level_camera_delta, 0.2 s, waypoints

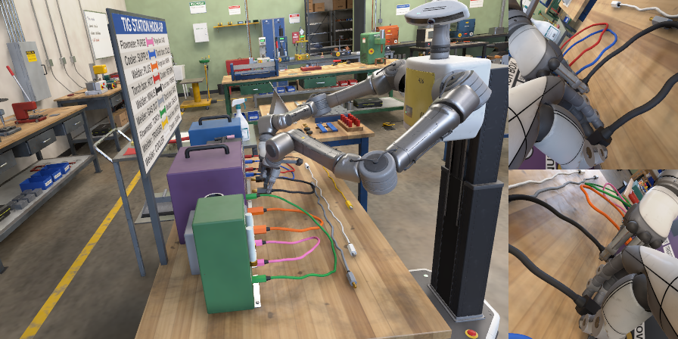R -6 579 1405, -25 97 -1, 4 0 -100, 20, tips 15 31 134, 26 66 135, 7 68 135, -11 47 60. L 1 575 1281, -29 96 -2, 4 0 -100, 20, tips 15 -31 134, 26 -67 135, 7 -68 134, -12 -47 60. Base. Camera 650, -3 36 93, 100 9 0

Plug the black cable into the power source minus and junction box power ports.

R500500500500500500486t501529489i497488496m499488495r500500500 L500499501500500500485t496474490i499511496m499511496r500501500 B500500500
